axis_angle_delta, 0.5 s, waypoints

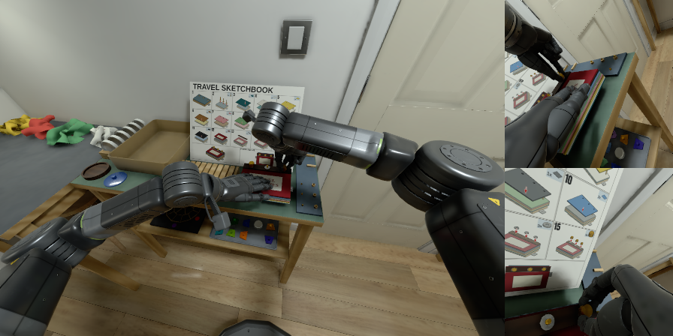R 589 -64 878, 0 5 -100, 69 -72 -4, 9, tips 13 34 124, 24 59 125, 5 59 125, -10 42 56, -22 42 51. L 454 56 832, 9 -8 -99, -67 73 -12, 30, tips 56 -104 75, 27 -143 96, 5 -154 102, -18 -145 98, -40 -123 85. Base. Head 4 33. Camera 172 8 1257, 73 6 -68, 7 -100 -1

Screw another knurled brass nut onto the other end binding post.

right position: 0.1 -0.1 -0.1; rotation: -0.02 0.18 -0.98 1.6; gripper: 0.0; thumb: 0.2 1.1 -0.4; index: -0.1 -0.5 -0.2; middle: 0.0 -0.5 -0.2; ring: 0.0 0.0 0.0; little: 0.0 0.0 0.0
left position: -0.2 0.2 -1.0; rotation: 0.65 0.76 0.02 3.7; gripper: 1.5; thumb: 0.0 0.0 0.0; index: 0.0 -0.1 0.0; middle: 0.0 2.2 1.9; ring: 0.0 0.1 0.1; little: 0.0 0.1 0.1
base: 0.0 0.0 0.0
head: -0.1 0.2
